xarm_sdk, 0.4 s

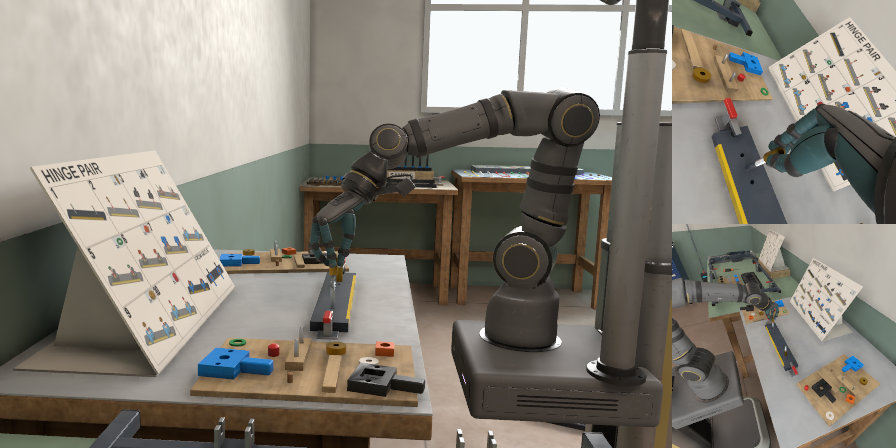R 407 154 100, 1 5 -100, 87 50 3, 5, tips 13 27 105, 20 43 106, 5 46 105. Base. Camera 336 1143 327, 7 -98 -17, -100 -7 2
arm.set_servo_cartesian([407.3, 154.3, 100.4, 178.3, -2.4, 120.1])
arm.set_gripper_position(49)
arm.move_thumb(12.8, 27.3, 104.7)
arm.move_index(20.1, 43.1, 105.8)
arm.move_middle(5.0, 46.0, 104.8)
base.move(0.0, 0.0, 0.0)

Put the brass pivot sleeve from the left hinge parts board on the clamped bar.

arm.set_servo_cartesian([408.0, 154.3, 90.9, 178.3, -2.3, 120.1])
arm.set_gripper_position(0)
arm.move_thumb(14.9, 36.6, 101.9)
arm.move_index(19.3, 41.3, 104.2)
arm.move_middle(4.9, 43.5, 103.6)
